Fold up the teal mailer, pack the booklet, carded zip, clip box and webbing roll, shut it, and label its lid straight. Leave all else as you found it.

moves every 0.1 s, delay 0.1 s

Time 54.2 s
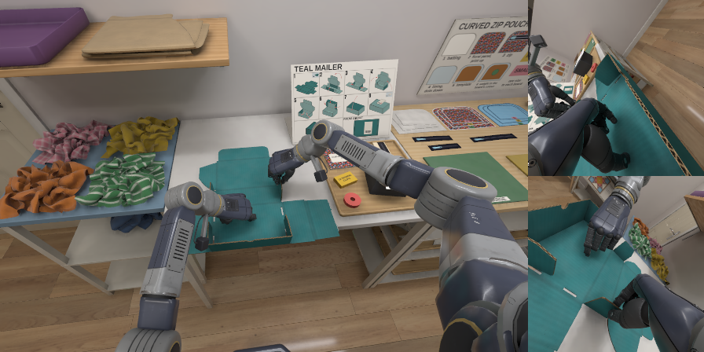C548 R513652378500598520400501497000t514539625i516554626m506544575r490541566l479539560e580586312 L481663348497596529401501487038t513492624i514421625m507456573r490460565l479460558e448632261 E493549

R502494478512500500500t505534483i506473484m500500497l501500497
R502496476512500500500t506532483m500500497r500500497l501500497
R501499474513500501500t505532485i506469483m500500497r500500497
R501503473513500501500t506531485m500500497l500500498e524500479
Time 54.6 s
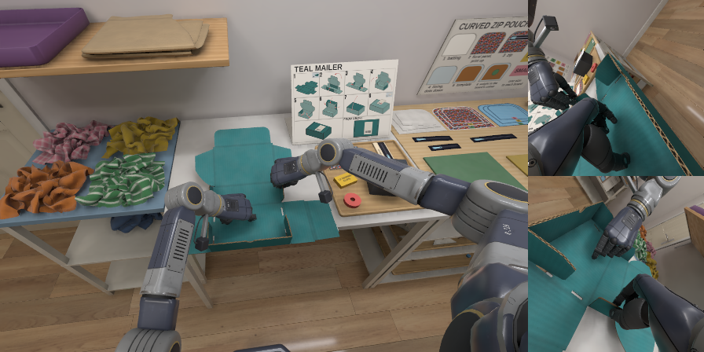C548 R514650370500592539400501498000t514543624i516555626m506544571r491540562l479539556e593586303 L481664348497596529401501487038t513492624i515421625m507456573r490460565l479460558e448632261 E493549

R502507474512499500500m500500497r499500497l500500498
R502511474511499500500
R501516476511499500500t507529486i507466482m500500497r500501497l500501498
R501519478511500500500
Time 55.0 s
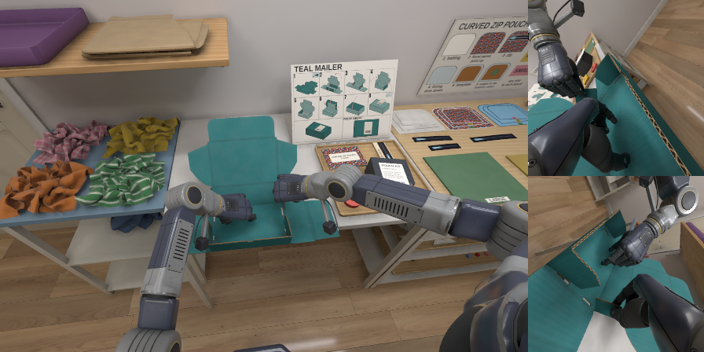C548 R515651360499582557400500498000t513544624i516555626m506544567r490540559l479539554e602587294 L481663349497596529401501487038t513492624i514421625m507456573r490460565l479460558e448632261 E493549

R501521481511500499500i507467482m500500497r500501498l500501498
R500521486510500499500
R500518492506500500500
R500514498t507530484m500501498r500501499l500501499
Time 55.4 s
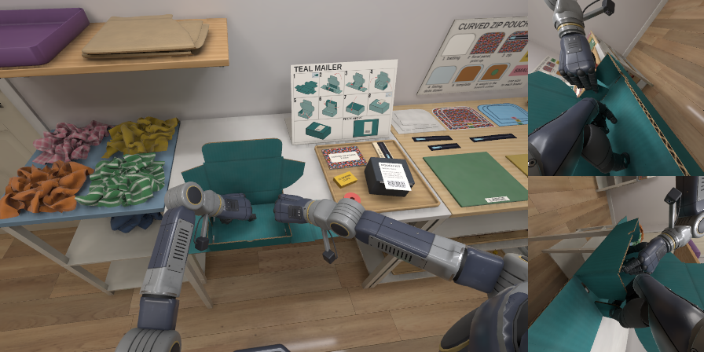C548 R515656354498570571400500498000t513543624i516554626m506544564r490541557l478541552e604602279 L481663349497596529401501487038t513492624i514421625m507456573r490460565l479460558e448632261 E493549

R499513499
Rt507531484
R500512500
L498518500
L498515500
